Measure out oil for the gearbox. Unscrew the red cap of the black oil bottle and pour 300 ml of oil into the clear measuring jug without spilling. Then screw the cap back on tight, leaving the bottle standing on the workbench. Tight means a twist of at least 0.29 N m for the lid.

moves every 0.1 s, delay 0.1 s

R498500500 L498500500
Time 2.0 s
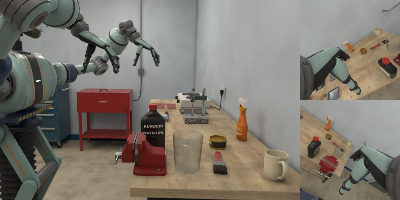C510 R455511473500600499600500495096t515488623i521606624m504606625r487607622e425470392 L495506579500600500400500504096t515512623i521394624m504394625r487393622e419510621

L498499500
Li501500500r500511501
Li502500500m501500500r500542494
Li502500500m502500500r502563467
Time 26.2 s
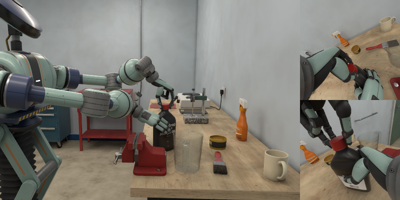C510 R517582540561565545560500420049t515518624i521583626m504583625r488583621e449537461 L519555539499600500411499454028t525476624i524433625m504433624r489457555e448532590

L501499499501453500500e522468460
Re497505504 L501500500501456500500e518454464
L500501501501456500500t498462484e515449459
L500500502501454500500t499463486i497518494e512452452
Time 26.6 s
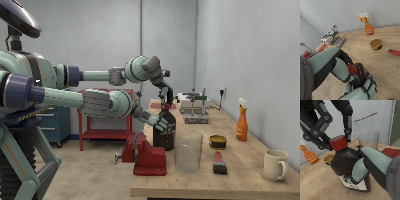C510 R517582540561565545560500420049t515518624i521583626m504583625r488583621e449537461 L519555539499600500458499409029t520476624i525433625m506431625r489457555e454514578

L501499503500463500500t500482495i498509497m500509497e508469458
L501499502500482499500t503500500i499500500m500501500
Lt504500500i500499500
Lt503500500m500500499
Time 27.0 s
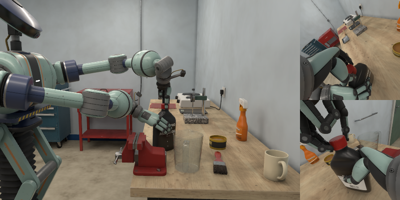C510 R518582540561565545559500420049t515518624i521583626m504583625r488583621e449537462 L520554539500600500498500400032t517479625i524432625m506430625r489457555e456506570

Li500499500m500500499
L499500500t502500500i500498500m500499500
Lt501504499i500495500m500495500r500500501
Lt498507499i500492500m500490500r500501505
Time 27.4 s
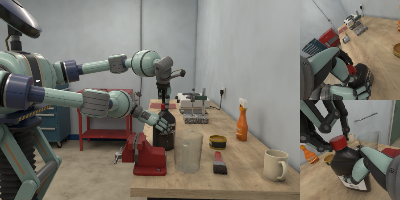C510 R517582540561565545559500420049t515518624i521583626m504583625r488583621e449537462 L519554539500600500498500400035t520480625i524430625m506429625r489457555e456506570

Lt496507500i500491500m500490500r500501506
Lt496504500i499494500m501495500r501501505
Rt500537488i499488499m501482496r500492499 Lm501500500r501501505
Lt499499500r500501504
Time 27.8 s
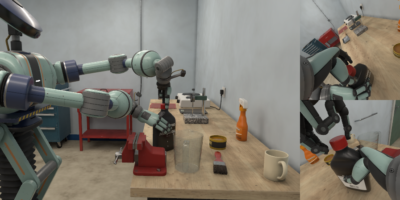C510 R517582540561565545559500420049t515518624i521583626m504583625r488583621e449537462 L519554539500600500498500400051t516487624i524421625m506419625r490458562e456506570

L499501500500515500500r500501504e499491498
L498501500499537501500t499499500e490476516
L497499501499552501500
R499503500 L496499501499556501500
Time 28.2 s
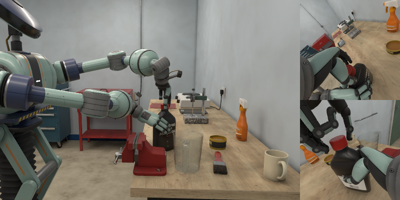C510 R517582540561565545559500420049t515518624i521583626m505583625r488583621e449537462 L520554539499600500464500407050t515486624i523421625m507420625r490460566e451498579

L496501500500557501500
L497501499500557500500
L498500499499554500500
L498500500499550501500e485513526
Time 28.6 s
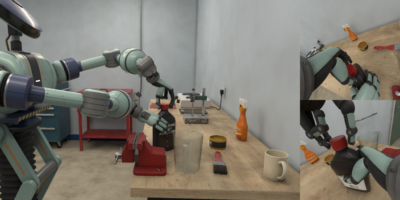C510 R517582540561565545559500420049t515518624i521583626m505583625r488583621e449537462 L519554539500600501407500464050t515486624i523421625m507420625r490460566e441501598

L498500501499547501500
L499499500499543500500
L500500500499539500500
L499501500499538500500
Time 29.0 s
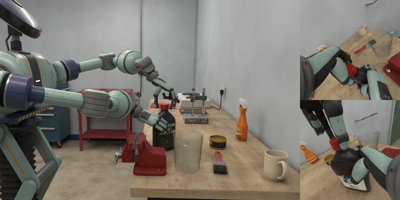C510 R517582540561565545559500420049t515518624i521583626m505583625r488583621e449538462 L518554539500600501404500529050t515486624i523421625m507420625r490460566e435506607

L499500501500537501500
L499500501500537500500
L499500500499534500500e516525486
L499500500500521500500
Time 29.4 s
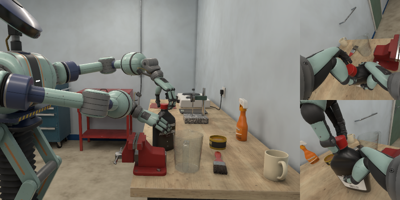C510 R517582540561565545559500420049t515518624i521583626m505583625r488583621e449538462 L518554539501600500433500574050t515486624i523421625m507420625r490460566e436512607

hold
L499499500500501500500
Lt500498500i500502500m500502500
Lt500495500i500505500m500505500
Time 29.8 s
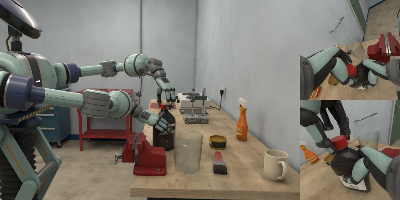C510 R517582540561565545559500420049t515518624i521583626m505583625r488583621e449538462 L518554539500600500443500582050t515486624i523421625m507420625r490460566e437514607

hold
Lt500496500i500505500m500505500
Lt500496500i500505500m500505500
Li500505500m500505500
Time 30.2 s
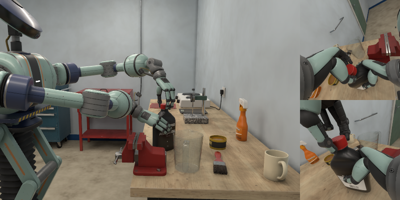C510 R517582540561565545559500420049t515518624i521583626m505583625r488583621e449538462 L518554539500600500442500582039t515481624i523427625m507426625r490460566e437514607

Lt500497500i500505500m500505500
Lt500501500i500505500m500499500
Li500505500m500499500
Lt501490499i500504499m500505499r500500499
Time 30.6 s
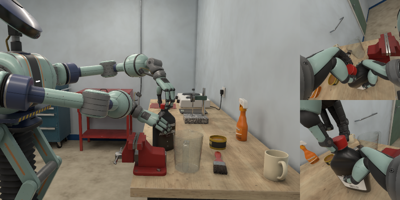C510 R517582540561565545559500420049t515518624i521583626m505583625r488583621e449538462 L518554539500600500442500582035t515481624i524432626m507428625r490460566e437514607

Lt502475494i499510497m499512496r500500497
Lt502475494
L499500500500496500500t502474493i498512497m499512496r500500497
L499500500500483500500t502473492i498513496m500513496r500500497
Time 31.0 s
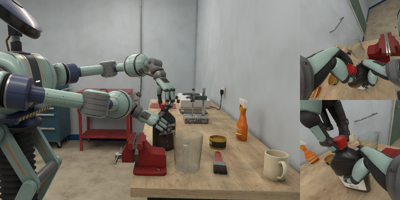C510 R517582540561565545559500420049t515518624i521583626m505583625r488583621e449538462 L518554539500600500442500581031t515478624i524433625m506430625r490460563e437514607

L499499500501470500500t503470490i498515495m500515495
L500499500501463500500t504468489i498516495m500516494r500500497
L501499500500462499500
L501499500500462499500t505467489i497516495m499517494r500499497
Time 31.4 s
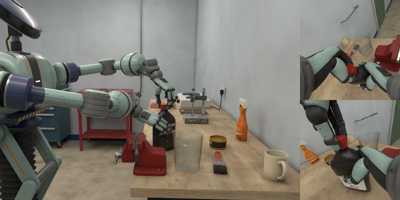C510 R517582540561565545560500420050t515518624i521583626m505583625r488583621e449538462 L518554539500600501413499549030t514477624i524433625m506430625r490460560e435510608

L500499500500461500500t505466488i497517495r500499497
L501499500500456500500
L501499501500452500500t504465487i497518494m500518493r500499498
L501499501500448499500t504464486
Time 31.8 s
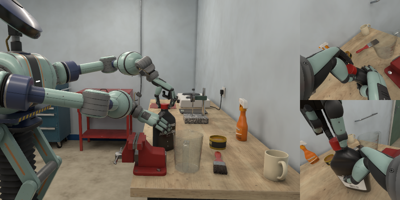C510 R517582540561565545559499420049t515518624i521583626m505583625r488583621e449538462 L519554539499600501400499491030t515477624i524433626m506431625r490459557e440506601

L501499501500445499500t504463486i497519494r500498499
L501499501500444500500t504461484i497520493m499519492e530499448
L501500501500443500500e528497443
L500500501501443500500e523490439
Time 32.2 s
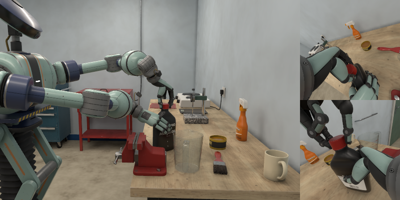C510 R517582540561565545559499420049t515518624i521583626m505583625r488583621e449537462 L519554539499600500436499423030t514477624i524433625m505431625r490457555e451504583

L499500502501443500500e519484434
L500498502501461500500e511486448
L500496501500484500500
L499496502e503498483
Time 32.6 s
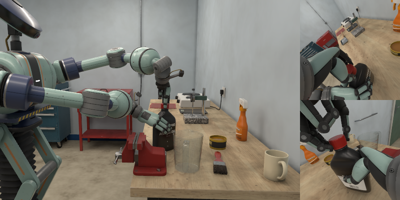C510 R517582540561565545559500420049t516518624i521583626m505582625r488582621e449537462 L519553539499600500497500400030t514477624i523433625m505431625r490457555e454497568

L499497502e503499485
L499497501
hold
hold
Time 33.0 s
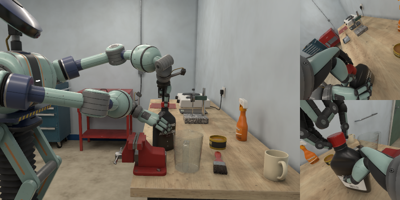C510 R517582540561565545559499420049t516518624i521583626m505582625r488583621e449537462 L519552539499600500498500400030t514477624i523433625m505431625r490457555e453494567

hold
hold
L499501501
L499497501
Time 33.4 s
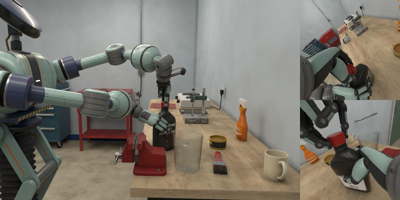C510 R517582540561565545559500420049t516518624i521583626m505582625r488583621e449537462 L519552539499600500497500400030t514477624i523433625m505431625r490457555e453494567

L499486501e502495484
L499477507500502500500e498488489
L499476521500507499500e494488506
L498482535500513500500e490493523
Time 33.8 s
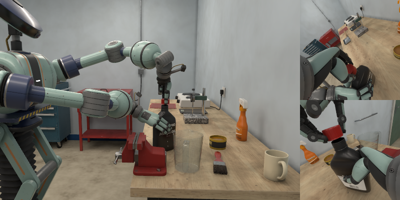C510 R517582540561565545559500420049t516518624i521583626m505582625r488582621e449537462 L520545541499600500495500400030t514477624i523433625m505431625r490457555e450488569

L497489545500516500500e488498533
R499498500 L497495548499517500500e487502535
R500485500 L498497546499517500500
R501472497503501502500 L498497543500516500500
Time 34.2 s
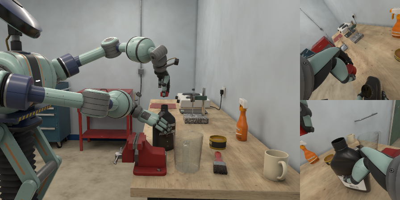C510 R517582540561566545559500420050t515518624i521582626m504583625r488583621e449537461 L519541560500600499472499404030t514477624i523433625m505431625r490457555e441485588

R500464491508501505500 L497496535500513500500
R498466485513502508500 L495496525500509500500
R498475483515502510500e508492477 L495496511
R500483483516503510500e506493476 L497498502501501499500
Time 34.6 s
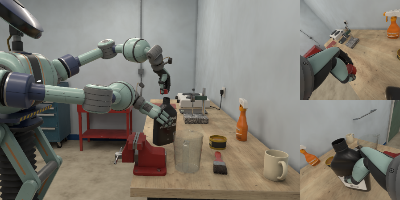C510 R518570536556564552557516419050t513518624i521582626m504583625r487583621e452531452 L519541574500600499456499410030t514477624i523433625m505431625r490457555e435487598

R502488483516503510500t504538488i500489500e505491475
R502489484516503511500e504490475 L499500500500500500500
R500490485516502511500e503498477
R499491485516502510500
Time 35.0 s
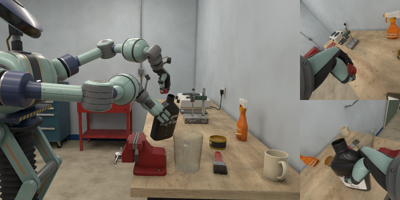C510 R520566530549559564548543424050t513518624i521583626m504583625r487584621e454527441 L520541574500600500456500410030t514477624i523433625m505431625r490457555e435487598

R499493484516502510500
R499495484517502510500
R500496486517502510500
R500498487517502510500t505537488r500492500
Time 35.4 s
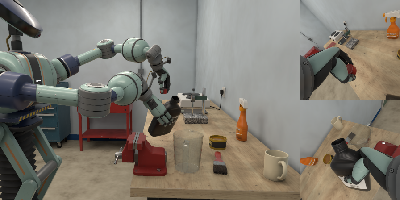C510 R520564524544549576538566435050t513518624i521583626m504583625r488584621e454532430 L519541574500600500456500410030t514477624i523433625m505431625r490457555e435487598

R500498487517502510500
R499499487516502509500
R499498488514502508500
R498498491511502506500
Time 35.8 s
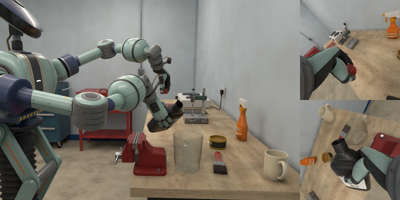C510 R521563520541536584526584452050t513518624i521583626m504584625r487585622e452538421 L519541574500600500456500410030t514477624i523433625m505431625r490457555e435487598

R498498496506501503500t506537488i499488499
hold
hold
R496497500501500501500 Lt505462485i497521492m501519492
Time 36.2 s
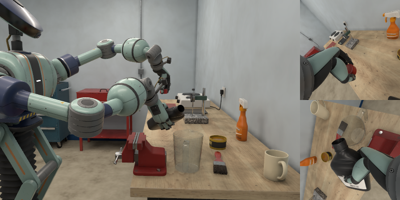C510 R521563518541531586522588458050t514519624i521583626m504584625r487584622e451539419 L519541574500600500456500410030t514477624i523433625m505431625r490457555e435487598

hold
hold
hold
hold
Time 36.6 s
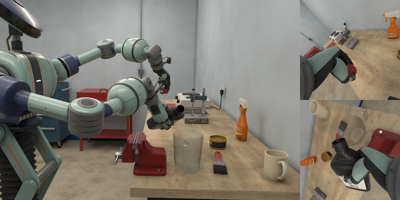C510 R521563518541531586522588458050t514519624i521583626m504584625r487584622e451539419 L519541574500600500456500410030t515477624i523433625m506431625r490457555e435487598

hold
hold
hold
R496498500 L496498499
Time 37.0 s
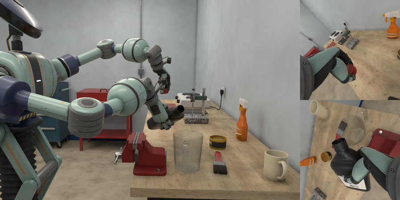C510 R521563518541531586522588458050t514519624i521583626m504584625r487584622e451539419 L519541574500600500456500410030t515477624i523433625m506431625r490457555e435487598

hold
hold
R497497500t506537488m500481496
hold
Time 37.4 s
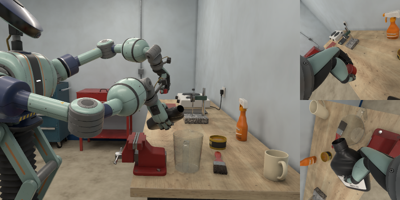C510 R521564518541531586522588458050t514519624i521583626m504584625r487584622e451540419 L519541573500600500456500410030t515477624i523433625m506431625r490457555e435486598

hold
R497496499506500503500
R498495499512500506500
R499495498515500508500
